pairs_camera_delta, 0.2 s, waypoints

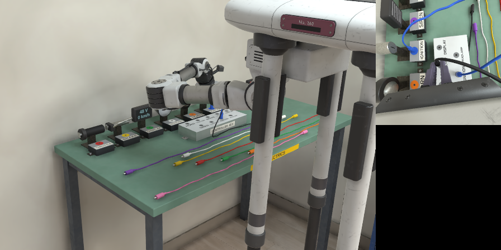R 125 -101 1986, 35 61 71, 77 24 -59, 11. Base. Camera 732, 1 -93 -37

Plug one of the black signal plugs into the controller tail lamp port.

position x=+0 y=+8 z=+3 rotation rx=+0.1 ry=-0.1 rz=+0.1 grip=-11 | base forward=+0 left=+0 turn_left=+0.0
